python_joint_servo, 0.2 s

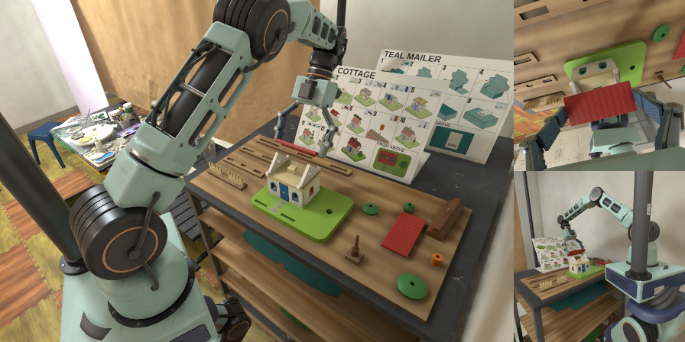R joints -13 50 20 66 -11 97 10, 467 198 164, -48 -19 -86, 38 -93 0, 131. Torso joints 309. Base. Camera 113 -353 598, 30 74 -61, 89 -45 -11
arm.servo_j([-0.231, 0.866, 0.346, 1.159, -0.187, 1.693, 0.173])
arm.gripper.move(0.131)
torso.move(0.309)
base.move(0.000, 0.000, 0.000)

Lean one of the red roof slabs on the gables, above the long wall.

arm.servo_j([-0.236, 0.913, 0.340, 1.137, -0.179, 1.716, 0.177])
arm.gripper.move(0.122)
